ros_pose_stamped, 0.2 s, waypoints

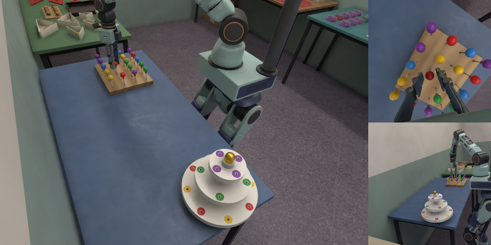R 394 -409 92, 0 0 -100, -69 -72 0, 40. Base. Camera 648 637 701, -40 -59 -70, -86 51 7
pose: {position: {x: 0.3942, y: -0.4086, z: 0.0916}, orientation: {x: 0.928, y: -0.373, z: -0.001, w: 0.001}}
gripper: {position: 0.0402}
base: {forward: 0.0000, left: 0.0000, turn_left: 0.000}

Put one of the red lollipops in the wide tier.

pose: {position: {x: 0.3943, y: -0.4087, z: 0.0919}, orientation: {x: 0.928, y: -0.373, z: -0.001, w: 0.001}}
gripper: {position: 0.0212}
base: {forward: -0.0004, left: -0.0001, turn_left: 0.000}
